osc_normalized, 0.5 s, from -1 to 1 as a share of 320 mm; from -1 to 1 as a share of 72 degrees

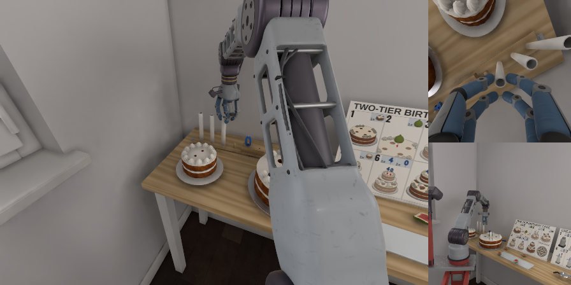R 943 -210 146, 0 0 -100, 98 20 0, 18, tips 18 -15 147, 18 18 146, -18 12 146, -18 -10 147. Base. Head -26 34. Camera 323 152 507, 74 -36 -57, -43 -90 0

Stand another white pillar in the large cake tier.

[0.000, 0.000, 0.000, 0.000, 0.000, 0.000, 1.00, 0.000, 0.018, -0.006, 0.000, -0.024, -0.007, 0.000, -0.016, -0.007, 0.000, 0.018, -0.008, 0.000, 0.000, 0.000, 0.000, 0.000]
